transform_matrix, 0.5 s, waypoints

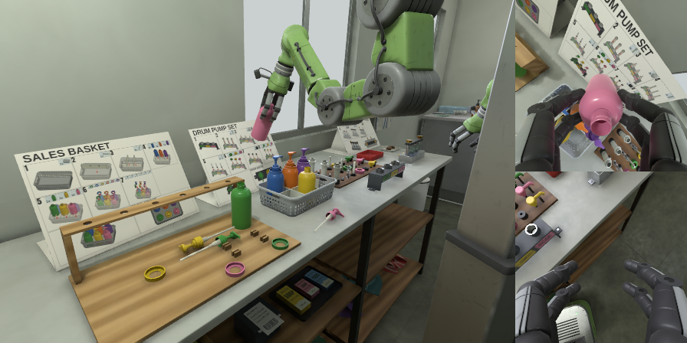R 435 -458 1021, 45 -12 -88, -26 -97 0, 64, tips 19 -40 146, 18 40 146, -18 40 146, -18 -40 146. L 549 323 1161, 35 25 -91, 93 -21 30, 43, tips 19 30 146, 18 -30 146, -18 -30 146, -18 30 146. Base. Camera -435 588 1276, 93 -22 -31, -23 -97 0
right matrix: 0.853 -0.260 0.453 0.435 -0.229 -0.966 -0.122 -0.458 0.470 0.000 -0.883 1.021; gripper: 0.064; thumb: 0.019 -0.040 0.146; index: 0.018 0.040 0.146; middle: -0.018 0.040 0.146; ring: -0.018 -0.040 0.146
left matrix: 0.114 0.932 0.345 0.549 0.947 -0.207 0.247 0.323 0.301 0.299 -0.906 1.161; gripper: 0.043; thumb: 0.019 0.030 0.146; index: 0.018 -0.030 0.146; middle: -0.018 -0.030 0.146; ring: -0.018 0.030 0.146
base: 0.000 0.000 0.000

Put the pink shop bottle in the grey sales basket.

right matrix: 0.853 -0.259 0.454 0.435 -0.229 -0.966 -0.121 -0.459 0.470 -0.001 -0.883 1.021; gripper: 0.065; middle: -0.018 0.041 0.146; ring: -0.018 -0.041 0.146
left matrix: 0.194 0.959 0.207 0.504 0.964 -0.225 0.140 0.158 0.181 0.173 -0.968 1.150; gripper: 0.029; thumb: 0.019 0.014 0.142; index: 0.018 -0.009 0.140; middle: -0.018 -0.008 0.140; ring: -0.018 0.008 0.140
